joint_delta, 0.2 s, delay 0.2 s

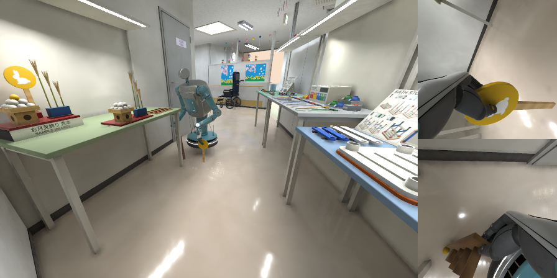R joints -1 13 -18 91 17 -54 127, 323 -154 271, 29 71 -64, -30 -57 -76, 7, tips 13 32 125, 21 52 126, 4 55 126. L joints -2 27 -24 101 -38 -73 68, 339 381 337, -22 43 -88, -87 -49 -2, 4, tips 15 -35 124, 21 -53 126, 5 -54 125. Torso joints 21. Base. Camera 1431 1604 1036, -65 -67 -37, -71 70 -1

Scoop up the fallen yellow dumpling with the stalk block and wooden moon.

R498503500501508505496493t505536484i498480490m501492496 L500500500501500499500496t500485495i499510496m499505498 B511523500
